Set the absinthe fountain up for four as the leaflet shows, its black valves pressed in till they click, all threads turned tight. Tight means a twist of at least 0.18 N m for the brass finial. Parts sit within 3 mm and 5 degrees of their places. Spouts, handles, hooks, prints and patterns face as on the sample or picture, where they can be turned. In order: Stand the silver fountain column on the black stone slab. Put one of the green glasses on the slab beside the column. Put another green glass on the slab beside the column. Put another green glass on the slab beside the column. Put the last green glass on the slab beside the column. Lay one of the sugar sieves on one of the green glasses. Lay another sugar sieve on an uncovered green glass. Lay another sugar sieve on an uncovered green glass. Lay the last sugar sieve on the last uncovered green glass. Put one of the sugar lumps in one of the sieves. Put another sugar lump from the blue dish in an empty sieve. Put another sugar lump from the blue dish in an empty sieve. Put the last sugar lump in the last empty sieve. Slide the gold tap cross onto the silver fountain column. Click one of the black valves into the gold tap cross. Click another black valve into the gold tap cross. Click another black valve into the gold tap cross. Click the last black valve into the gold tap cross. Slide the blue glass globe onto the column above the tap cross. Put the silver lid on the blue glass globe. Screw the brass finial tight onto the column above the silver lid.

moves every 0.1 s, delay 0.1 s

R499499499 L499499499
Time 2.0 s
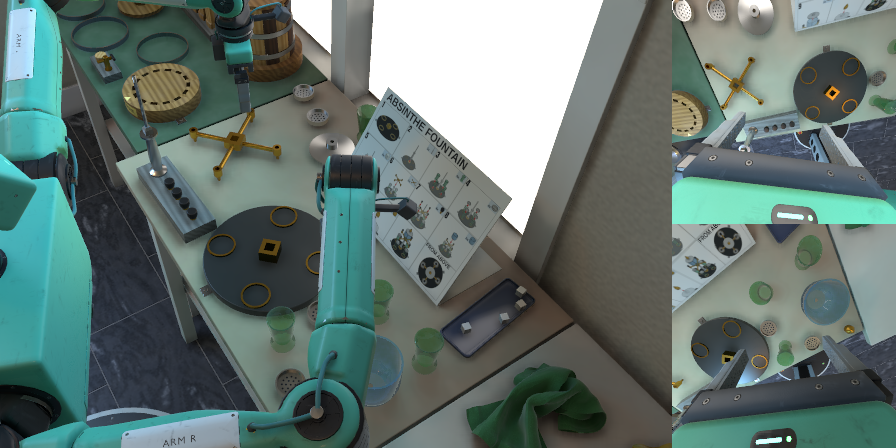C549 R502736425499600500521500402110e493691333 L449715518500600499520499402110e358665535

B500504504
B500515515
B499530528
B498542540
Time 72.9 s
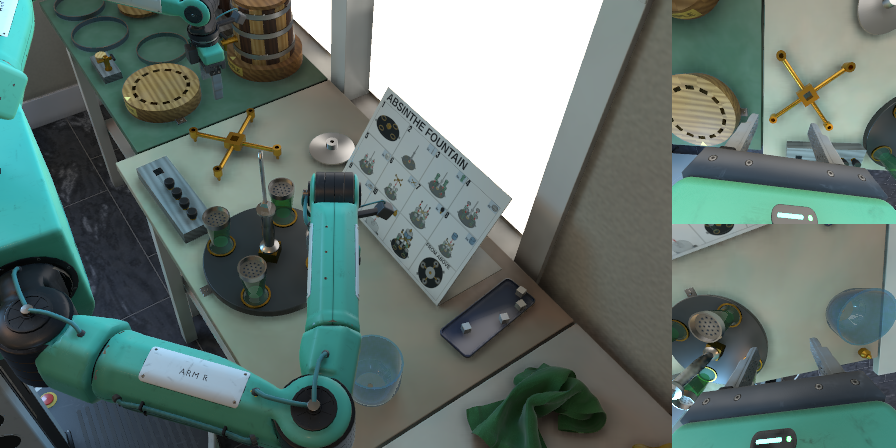C549 R496754435499600500548500412074e490706342 L424753570500600501545501411074e331686580

B508481512
B514468520
B520458526
B523451530
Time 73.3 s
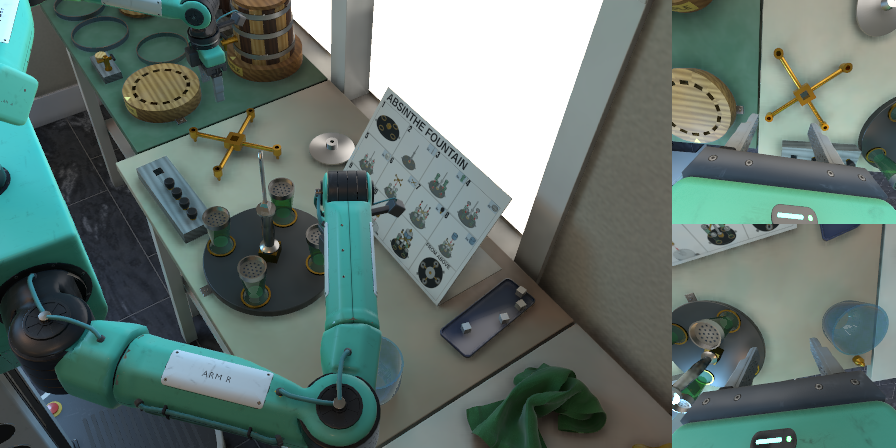C549 R501754435500600499551500414074e499706342 L424754568500600501548501412074e332686574

B525448533
B525448533
L498499500 B523451531
B520457527
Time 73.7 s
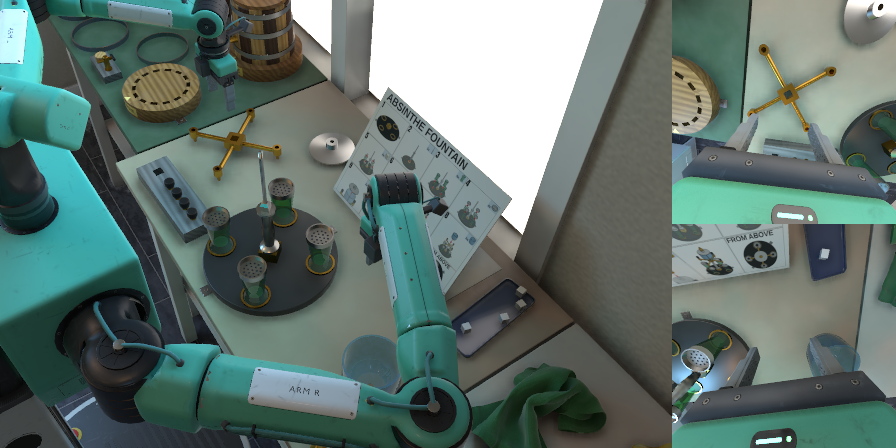C549 R522755435499600499560500420074e526706343 L431753559499600501557501418074e337686557

B515467521
R498498500500501499500 B510478514
hold
hold
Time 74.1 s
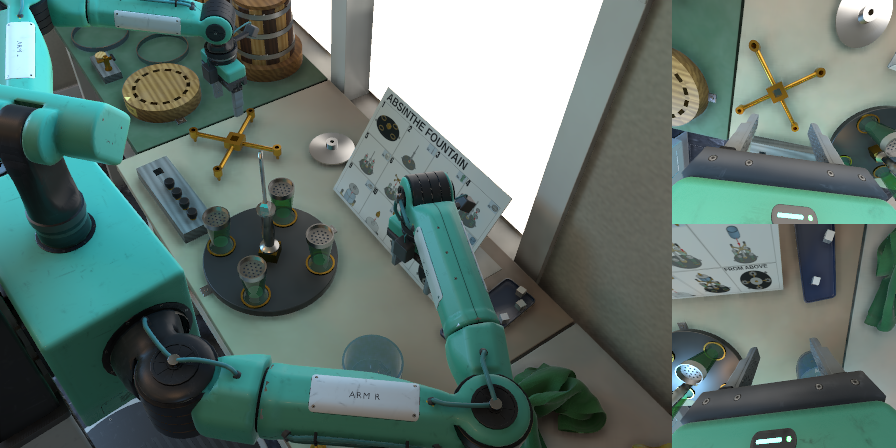C549 R533755436499600500564500423074e544706344 L435753554499600501562502421074e341686546

hold
hold
hold
hold
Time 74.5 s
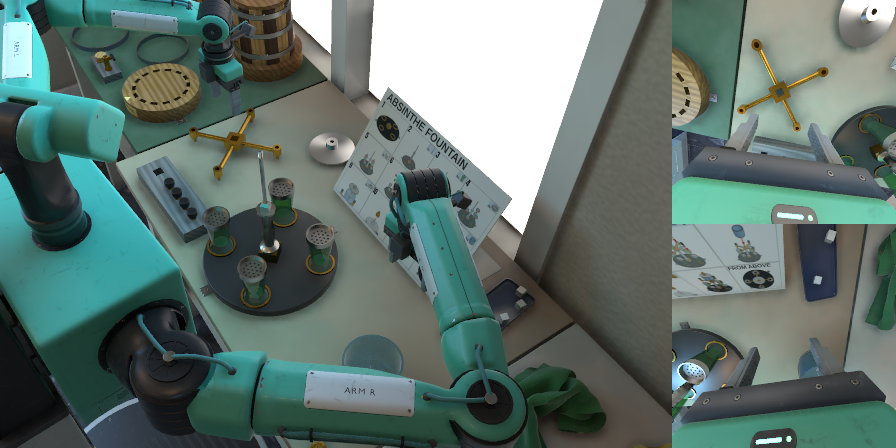C549 R531754436500600499564500423074e545706345 L434753555500600501562501421074e341686546

hold
hold
hold
hold
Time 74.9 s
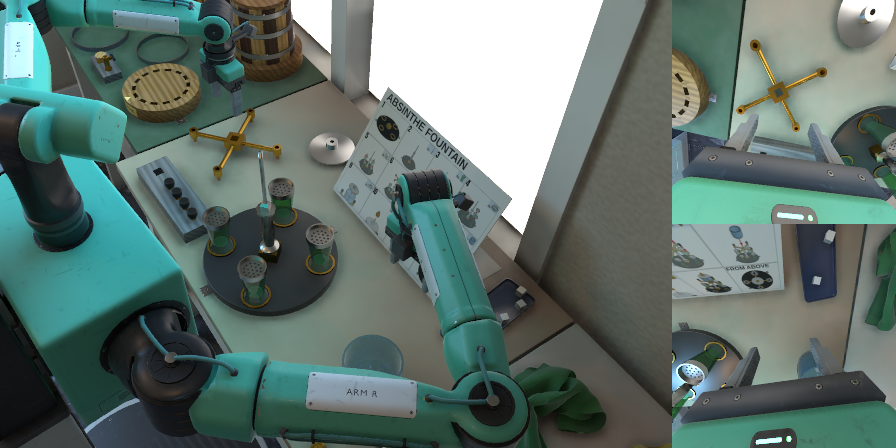C549 R532754436500600499564500423074e545706345 L435753555499600501562501421074e341686546

R508505498501502498460
R517511496503505495460
R527517494505509492462
R535522493506511490500
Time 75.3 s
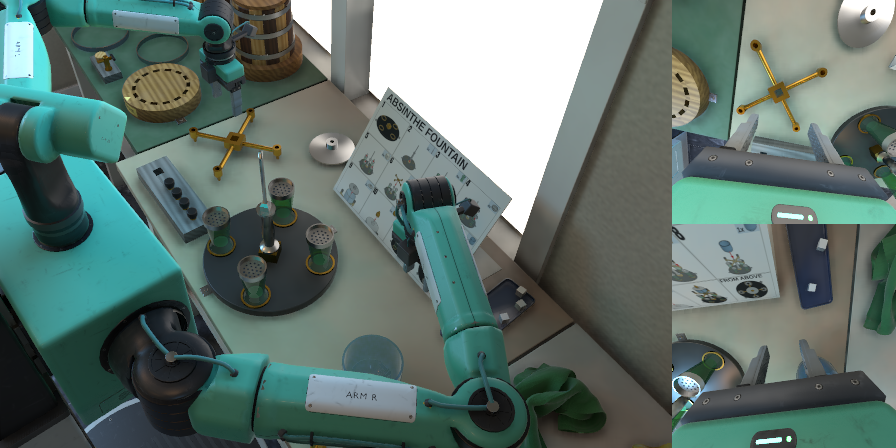C549 R537758435505600502559499420034e544707343 L435753555499600501562501421074e341686546

R539526492506512489500
R540527492507513488500
R538527493507513489500
R534526493506511490500
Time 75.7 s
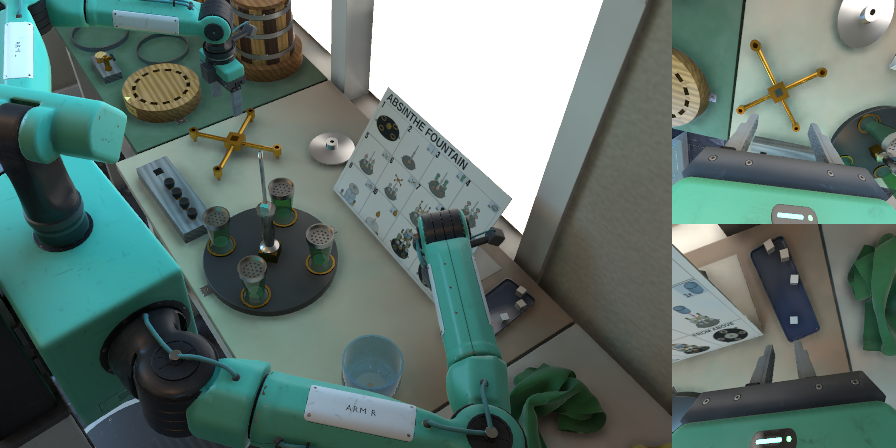C549 R554770433522597509543499410028e543712335 L435753555499600501562501421074e341686546

R522523495504507492500
R510519497502504496500
R503510499
hold
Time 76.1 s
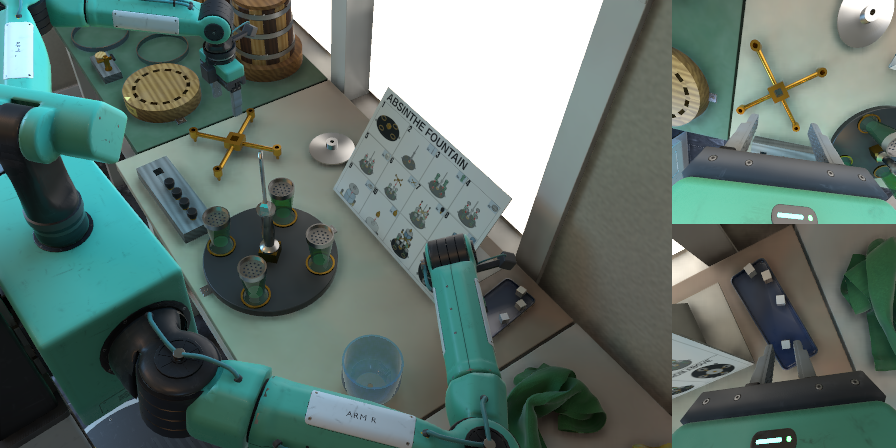C549 R562779431531594511534500406028e542716333 L435753555499600501562501421074e341686546

hold
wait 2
R500499499
R501499499
hold
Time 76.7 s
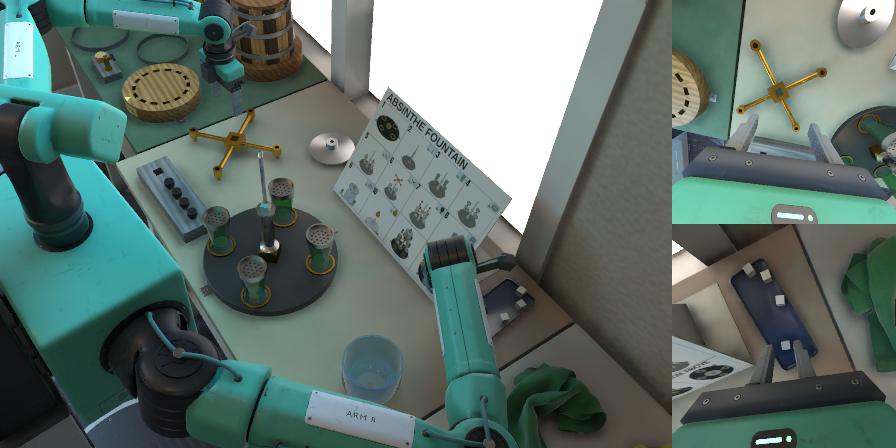C549 R563780431532594511534500406028e542717333 L435753555499600501562501421074e341686546

hold
R499499499
hold
R499503499
R499509499500501499500
R499516499
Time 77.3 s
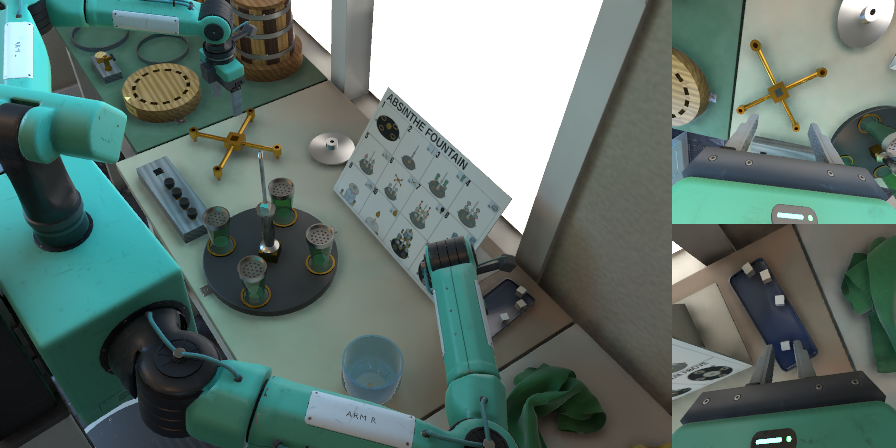C549 R563781431532594511534500406028e542717333 L435753555499600501562501421074e341686546

R499520499500501500500
R499519499500502500500
R500514499
R499509499
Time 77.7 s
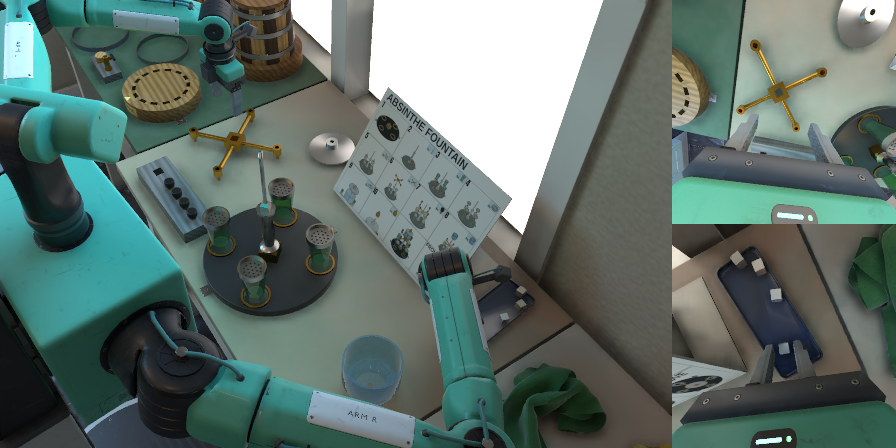C549 R562789431533594510531499405028e542720334 L435753555499600501562501421074e341686546

hold
hold
R500499500
hold
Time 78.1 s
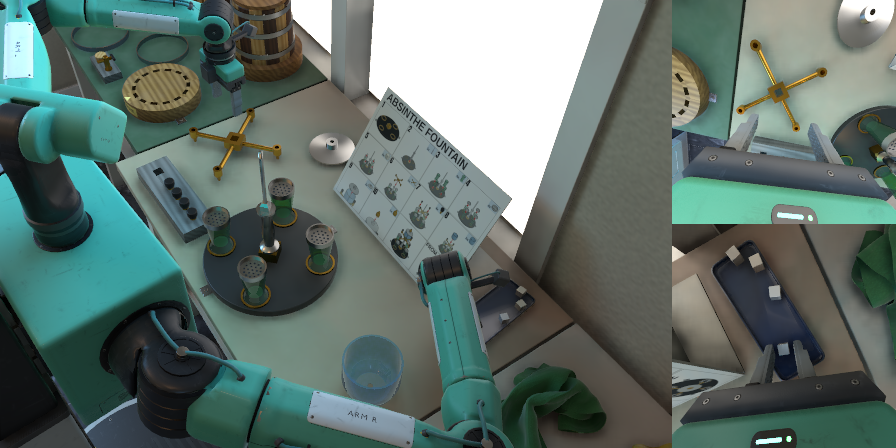C549 R562791431533594510531499405028e542721334 L435753555499600501562501421074e341686546

R499499499500500500484
R499499499
hold
hold
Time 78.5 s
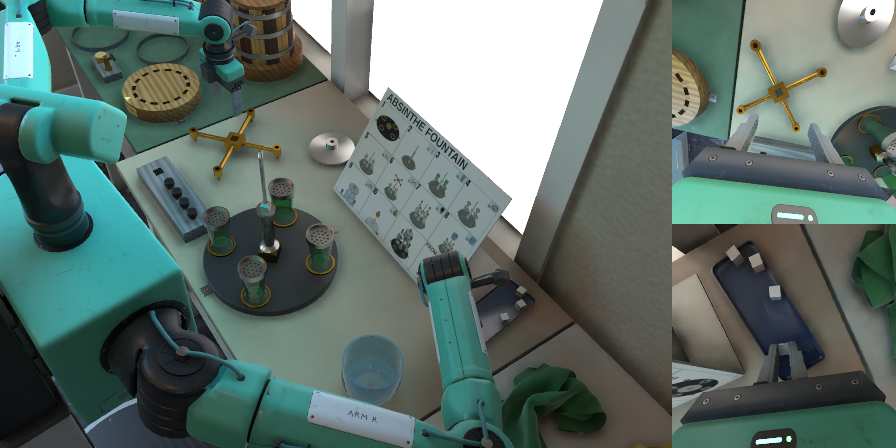C549 R562791431533594510531499405015e542721334 L435753555499600501562501421074e341686546

R500494499
R499484499500501500500
R492475500500503500500e502489502
R481470502500505500500e503486505
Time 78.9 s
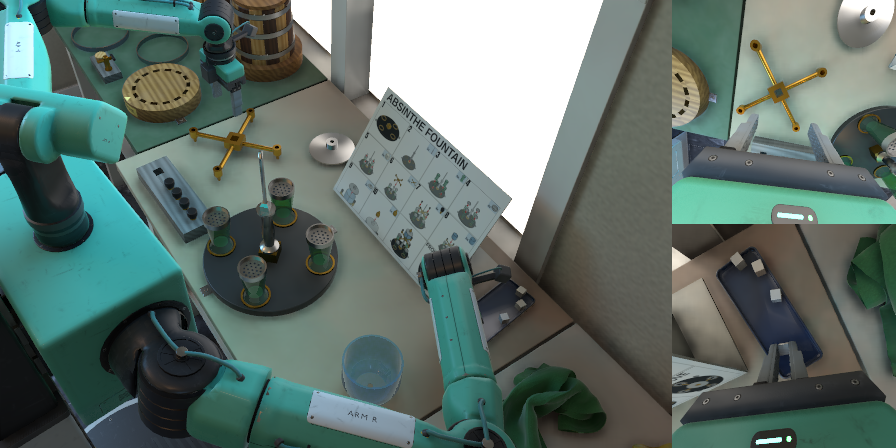C549 R562786431533594510530500405015e542720334 L435753555499600501562501421074e341686546

R469471504500506500500e503491509
R460475506500507500500e503496514
R454479507500507500500e504497518
R452482507500507500500e504497524
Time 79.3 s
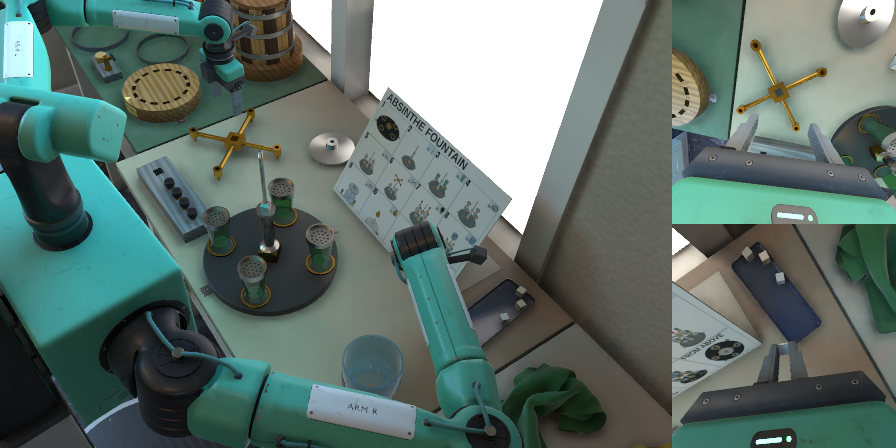C549 R548774433534594507521500402015e543716337 L435753555499600501562501421074e341686546

R452483507500507501500e504497526
R452483508500507501500
R452484507500507500500
R452484507500507500500
